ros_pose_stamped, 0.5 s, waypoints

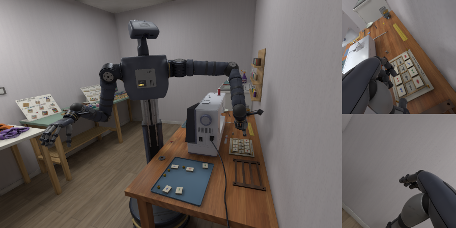R 449 -409 322, 52 -11 -85, 83 -17 53, 96, tips 15 -12 123, 21 106 124, 4 106 125, -13 107 122, -28 104 102. L 292 583 177, 3 16 -99, 88 -47 -4, 32, tips 16 -15 109, 16 -79 108, 6 -44 74, -10 -40 66, -21 -39 60. Base. Camera 1184 30 644, -95 10 -30, 13 99 -7
right_pose: {position: {x: 0.4487, y: -0.4092, z: 0.3219}, orientation: {x: 0.747, y: 0.606, z: 0.172, w: 0.215}}
right_gripper: {position: 0.0960}
right_thumb: {thumb_x: 0.0150, thumb_y: -0.0121, thumb_z: 0.1230}
right_index: {index_x: 0.0211, index_y: 0.1057, index_z: 0.1242}
right_middle: {middle_x: 0.0040, middle_y: 0.1064, middle_z: 0.1253}
right_ring: {ring_x: -0.0125, ring_y: 0.1068, ring_z: 0.1216}
right_little: {little_x: -0.0282, little_y: 0.1044, little_z: 0.1022}
left_pose: {position: {x: 0.2920, y: 0.5834, z: 0.1775}, orientation: {x: -0.854, y: -0.514, z: -0.055, w: 0.058}}
left_gripper: {position: 0.0316}
left_thumb: {thumb_x: 0.0158, thumb_y: -0.0148, thumb_z: 0.1088}
left_index: {index_x: 0.0160, index_y: -0.0792, index_z: 0.1084}
left_middle: {middle_x: 0.0064, middle_y: -0.0437, middle_z: 0.0738}
left_ring: {ring_x: -0.0097, ring_y: -0.0401, ring_z: 0.0656}
left_little: {little_x: -0.0214, little_y: -0.0392, little_z: 0.0596}
base: {forward: 0.0000, left: 0.0000, turn_left: 0.000}

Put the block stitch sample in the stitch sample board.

right_pose: {position: {x: 0.4490, y: -0.4090, z: 0.3218}, orientation: {x: 0.747, y: 0.606, z: 0.172, w: 0.215}}
right_thumb: {thumb_x: 0.0149, thumb_y: -0.0120, thumb_z: 0.1231}
right_index: {index_x: 0.0211, index_y: 0.1056, index_z: 0.1243}
right_middle: {middle_x: 0.0039, middle_y: 0.1063, middle_z: 0.1253}
right_ring: {ring_x: -0.0126, ring_y: 0.1067, ring_z: 0.1216}
right_little: {little_x: -0.0282, little_y: 0.1043, little_z: 0.1022}
left_pose: {position: {x: 0.4138, y: 0.4608, z: 0.2713}, orientation: {x: -0.803, y: -0.590, z: -0.052, w: 0.064}}
left_gripper: {position: 0.0320}
left_thumb: {thumb_x: 0.0150, thumb_y: -0.0154, thumb_z: 0.1083}
left_index: {index_x: 0.0157, index_y: -0.0789, index_z: 0.1080}
left_middle: {middle_x: 0.0064, middle_y: -0.0437, middle_z: 0.0739}
left_ring: {ring_x: -0.0097, ring_y: -0.0401, ring_z: 0.0655}
left_little: {little_x: -0.0212, little_y: -0.0393, little_z: 0.0597}
